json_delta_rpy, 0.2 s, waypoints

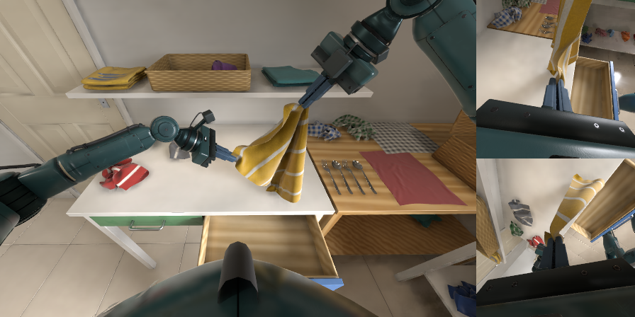R 493 -159 1233, 22 43 -87, -69 -56 -45, 2. L 502 21 1047, 17 -78 -61, -98 -9 -15, 2. Base. Head 0 43. Camera 112 0 1404, 73 0 -68, 0 -100 0

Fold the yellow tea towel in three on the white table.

{"right": {"position": {"x": -12.4, "y": -11.5, "z": -16.9}, "rotation": {"roll": -0.6, "pitch": 2.0, "yaw": -8.5}, "grip": 0.04}, "left": {"position": {"x": -15.4, "y": 12.8, "z": 18.2}, "rotation": {"roll": 8.0, "pitch": -1.6, "yaw": 1.4}, "grip": 0.00}, "base": {"forward": 0.2, "left": 0.0, "turn_left": 0.0}, "head": {"pan": 0.1, "tilt": -0.2}}
